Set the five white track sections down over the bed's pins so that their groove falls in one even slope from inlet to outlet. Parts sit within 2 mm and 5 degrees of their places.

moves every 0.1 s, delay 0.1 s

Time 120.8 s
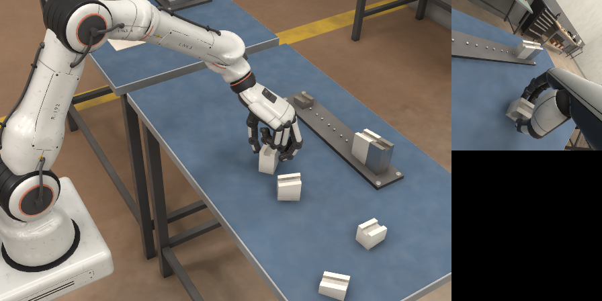C541 R531746533495599486595500469044t521533677i534598678m509599678r486557594l469555584e433629489

Rt500499500i499499500
Rt501511497i499494498m500495498r500500498l501500499
Rt502524493i498489496m499490495r500500496l501501496
Rt503530491i498486496m499487495r500500496
R500498499i498486496m499487495r500500496l501501496
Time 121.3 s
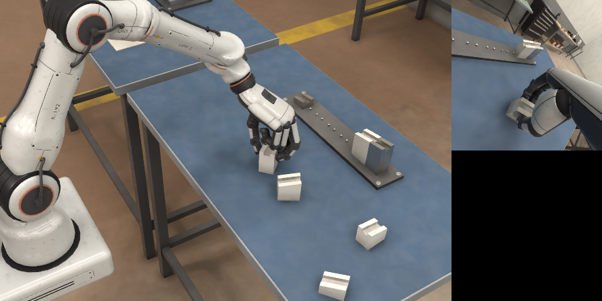C541 R531747533495599486595500469035t521537676i534594678m509594678r486557592l470556583e433629489

R500492499t503531491i498483496m500485495r500500496l501501497
R501484499r500501496l501501497
R505472501500498500500t503530491r500501496l500501497
R510465503500495500500t503528492i498485496m499487495r500501496l500501497
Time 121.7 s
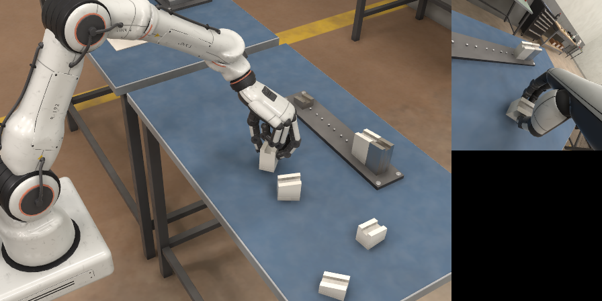C541 R532744533495599487595500469034t521538676i534593678m509594678r486557587l470557578e433628488

R520461507500491500500t503525493i498487496m499488496r500501496l500501497
R529465509500487500500t502523494i498488496m499489496r500501496l500501497
R535474512500484500500t502521494m499490496
R536483513500483500500i499489497r499502498l500501498
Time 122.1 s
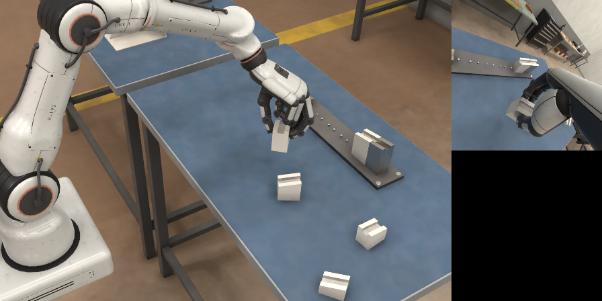C541 R540728536497599485598500482034t521538676i534593678m509594678r486559582l469559574e433627486

R538489513501483499500
R538494513502483499500r499502499
R538497513502483499500
R538500512501483498500
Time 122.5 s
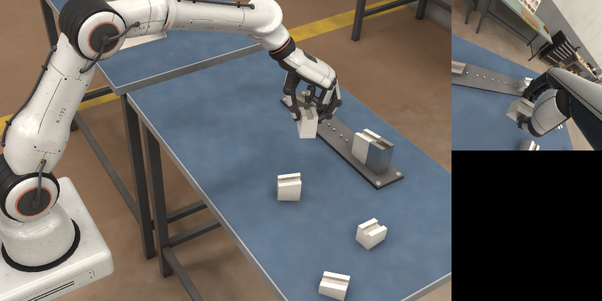C541 R557724542500599485600502508034t521538676i534593678m509594678r486560580l469560572e441632488

R538503513501483498500
R538507513502483499500
R536514512502483499500
R534520511502485498500
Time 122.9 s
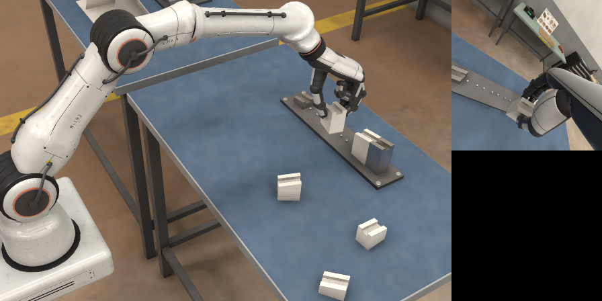C541 R574726548503599485594502534034t521538676i534593678m509594678r485561580l469560572e454643491

R525524508502489498500
R515525505502493499500
R506519502
R502513500
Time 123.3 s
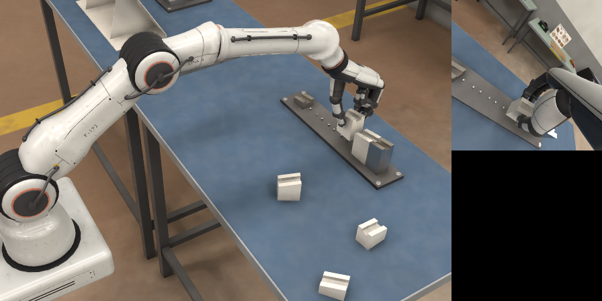C541 R586736552506599486586502550034t521538676i534593678m509594678r485561580l469560572e464655493

R500505499
R499501499501500499500
hold
hold
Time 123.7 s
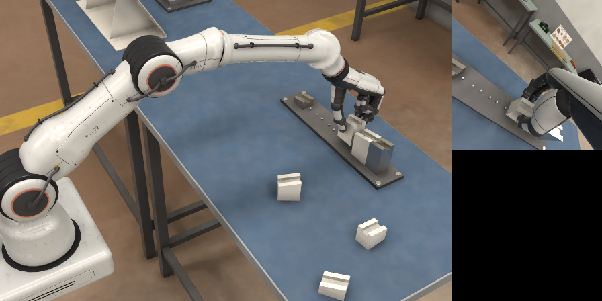C541 R586740552507599487586501551034t521538676i534593678m509594678r485561580l469560572e465656493

R500500498
R501502496
R501502495500501500500
R501501496
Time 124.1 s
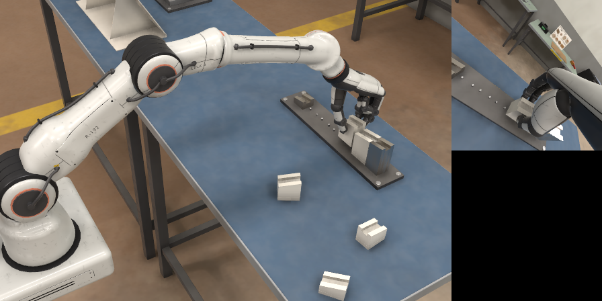C541 R587740552507599487586500551034t521538676i534593678m509594678r485561580l469560572e465656492

R500501497
R499502499
R499503500
R499504500t502520495i498489497m500491497
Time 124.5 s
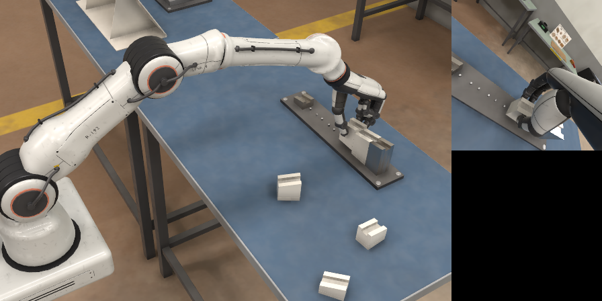C541 R587742551507599487587500550034t521538676i534593678m509594678r485561580l469560572e465656492

R499505499t502516496i498491497m500492497r500501499
R499505499t501513497i499492498m500494498
R499503499t501512497i499493498
Rt501511498m500495499
